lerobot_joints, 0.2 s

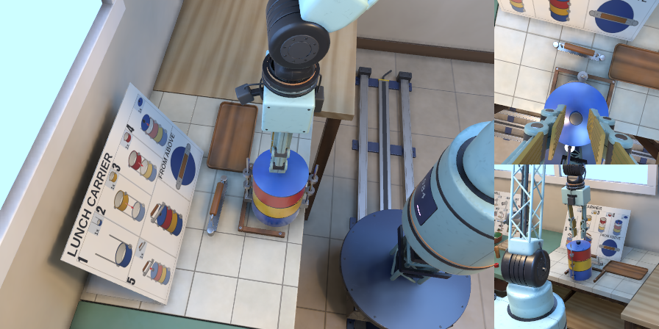R joints -10 16 131 0 33 5, 539 91 1091, 0 0 -100, 8 -100 0, 37. Torso joints 156. Camera 542 559 1836, 7 -50 -86, -99 -15 1
{"j1.pos": -10.1, "j2.pos": 15.7, "j3.pos": 130.9, "j4.pos": 0.1, "j5.pos": 33.2, "j6.pos": 5.2, "grip.pos": 21, "t1.pos": 155.8}

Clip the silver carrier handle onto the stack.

{"j1.pos": -10.0, "j2.pos": 16.9, "j3.pos": 126.4, "j4.pos": 0.2, "j5.pos": 36.4, "j6.pos": -2.9, "grip.pos": 21, "t1.pos": 155.7}
